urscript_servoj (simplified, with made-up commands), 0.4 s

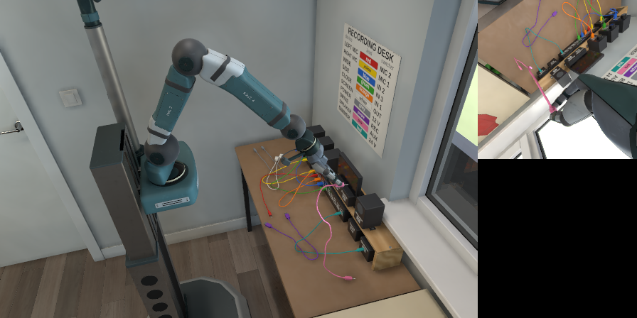R joints 20 20 116 8 -112, 579 -223 451, 43 -75 -51, 36 66 -66, 0, tips 9 36 124, 16 55 125, 6 46 62. Torso joints 802. Base. Camera 164 -1003 1219, 12 79 -60, 97 -21 -9
servoj([0.3409, 0.3455, 2.0181, 0.1405, -1.9553])
rq_move(255)
set_thumb([0.009, 0.036, 0.124])
set_index([0.016, 0.055, 0.125])
set_middle([0.006, 0.046, 0.062])
set_torso([0.802])
set_base([0.000, 0.000, 0.0000])

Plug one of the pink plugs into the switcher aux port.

servoj([0.2740, 0.3668, 2.2269, -0.0859, -1.9635])
set_thumb([0.014, 0.050, 0.120])
set_index([0.018, 0.042, 0.120])
set_middle([0.006, 0.045, 0.063])
set_base([0.000, 0.000, -0.0001])
